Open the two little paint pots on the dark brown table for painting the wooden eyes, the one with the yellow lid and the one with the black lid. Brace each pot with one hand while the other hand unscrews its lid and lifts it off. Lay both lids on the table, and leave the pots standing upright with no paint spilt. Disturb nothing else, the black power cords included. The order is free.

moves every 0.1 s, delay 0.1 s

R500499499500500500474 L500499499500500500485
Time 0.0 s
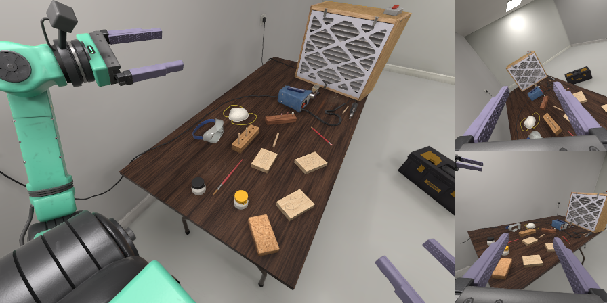C544 R567583284471507596596502528080e546611176 L474538363580507560553541425080e428597293

R499501501498500501500 L500505498499500500500
R497504505495501501500 L499514497498500500500
R494507511491503502500 L497527496496501500500
R491510515488504503500 L496539495495502500500
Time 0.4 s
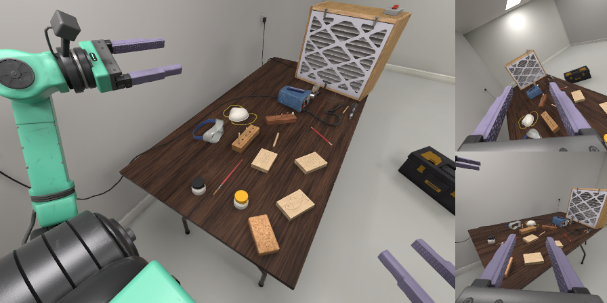C544 R566585287473514595596506526054e549611176 L473545363580509559552538424065e430600290

R489512517485504503500 L495547495494502500500
R488514518484504503500 L495550494493501500500
R489514518483505504500 L495550494492501500500
R489513518483505504500 L495551494492502500500
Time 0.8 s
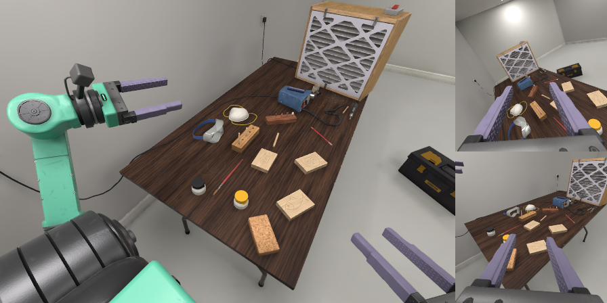C544 R561591295478535591597516517054e562611183 L471566361581514557551530419065e436608278

R489513518483505503500 L495551494493502500500
R489514517483505503500 L494550494493502500500
R489514516483505504500 L494550494492502501500
R488513515483505504500 L495550494492502501500
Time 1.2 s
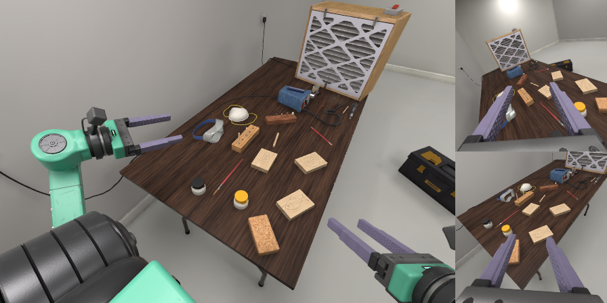C544 R556597303482556581597524505054e571611200 L469589358583520553549521415065e440612268

R487513514483506503500e502497546 L495551494493501500500e509504487
R486513514483506502500 L495551494493501500500e508503490
R485513513484506502500e501490541 L494550494492502500500e504501493
R485513512484506503500e504486536 L494550493492502501500e502500496
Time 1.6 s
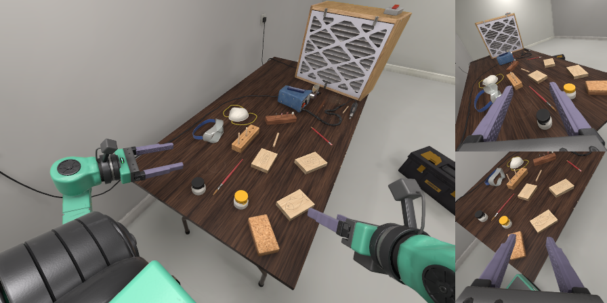C544 R550603310487574566596527489054e572608220 L466612356584525548547511412065e443613263

R485514511484506503500e505484535 L495549493493502501500
R485514510484507502500e503482533 L495547494493501500500
R484514509484507501500e499482532 L496540495494501500500
R483514508484507501500e496482530 L497529496496501501500
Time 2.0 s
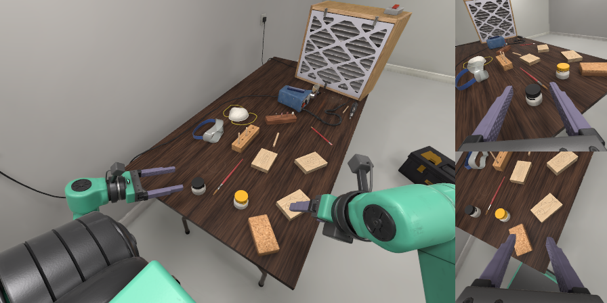C544 R543610315490588546593525472054e573601234 L464632354585529543545502411065e444613263

R483515506485508500500e494482528 L498516497497500501500
R483515505485508500500e492482526 L499505498
R482514503485508499500e489481525
R481514502485508499500e486481524
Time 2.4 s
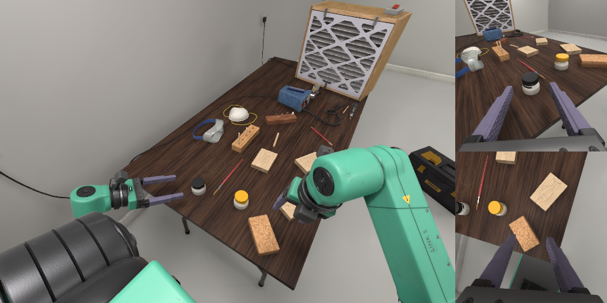C544 R536617318495597525588515456054e569592246 L464637353585531543545500411065e444613263

R481515502486509499500e485482522
R482515501486509499500e483482521
R485511501489507499500e484483517
R489507500492505499500e487487512
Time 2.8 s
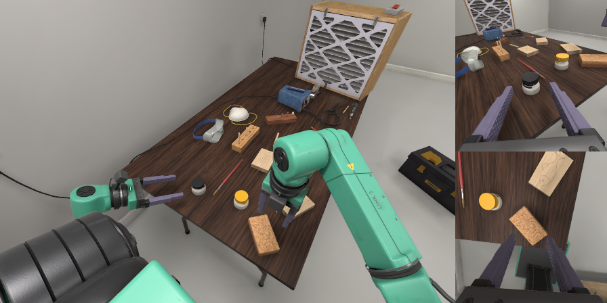C544 R528623319499600504582503443054e562584255 L464637353585531543545500411065e444613262

R494504499495503499500e492492507
R498501499
hold
hold
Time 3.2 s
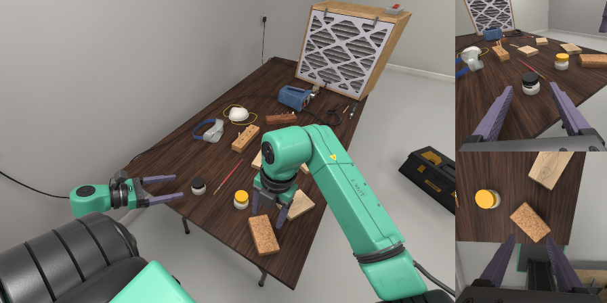C544 R526624319501600499581499441054e560582257 L464636353585531543545500411065e444613262

hold
hold
R500499498
L500498498
R501499498
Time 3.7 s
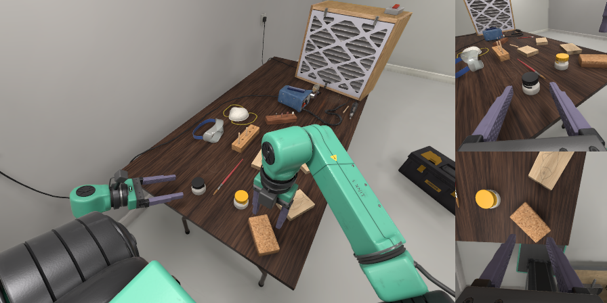C544 R526624319500600500581500441054e560582257 L464636353585531543545500411065e444613262

hold
hold
L501500500
L506503503
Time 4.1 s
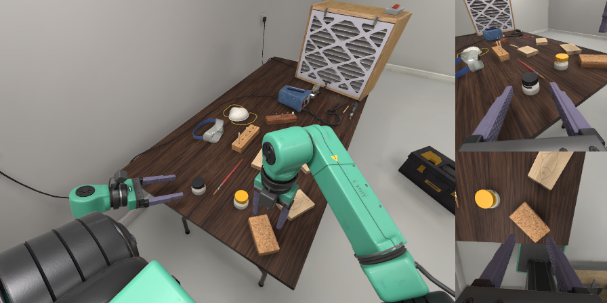C544 R527624319500600500581500441054e560582257 L464636353585531543545500411065e444613262

L512508506
L521515510
L527519514
L526519514501500500500
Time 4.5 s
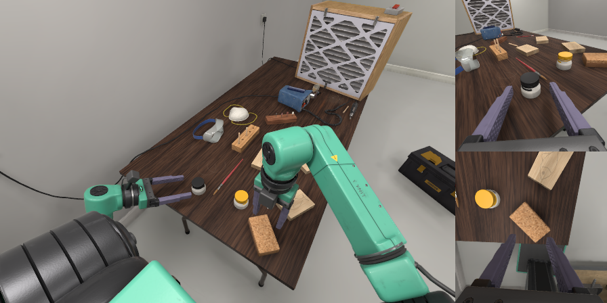C544 R527624319500600500581500441054e560582257 L472642358585531542545500411065e447614266

L522516511
L517511507
L512507504
L506504502
